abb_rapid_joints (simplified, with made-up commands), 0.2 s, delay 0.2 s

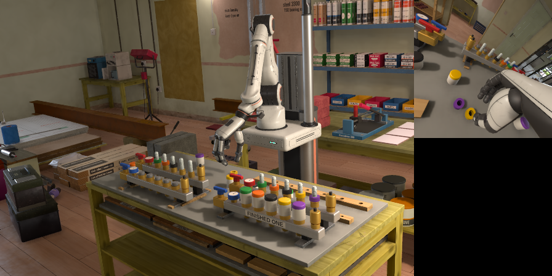R joints -25 4 139 -80 32 101, 502 111 88, 0 -1 -100, 93 -38 0, 39, tips 21 36 177, 33 96 178, 9 96 178, -14 57 94, -30 56 84. Torso joints 535. Base. Camera 1916 1473 742, -66 -70 -27, -71 70 -8
MoveAbsJ [-24.6,4.3,139.1,-79.9,32.1,101.5], v10, fine, tool0;
g_MoveTo 39.0;
Set_thumb [21.2,36.1,176.9];
Set_index [33.4,96.3,178.2];
Set_middle [9.0,96.4,178.4];
Set_ring [-14.2,56.8,93.6];
Set_little [-30.0,55.7,84.3];
Set_torso [535.4];
Set_base [0.0,0.0,0.0];

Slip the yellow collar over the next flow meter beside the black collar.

MoveAbsJ [-26.8,7.8,139.9,-84.6,33.9,110.7], v100, fine, tool0;
g_MoveTo 38.9;
Set_thumb [21.3,35.9,176.9];
Set_index [33.4,96.4,178.2];
Set_middle [9.0,96.5,178.4];
Set_ring [-14.3,57.3,93.5];
Set_little [-30.0,55.7,83.8];
Set_base [0.0,0.1,0.0];
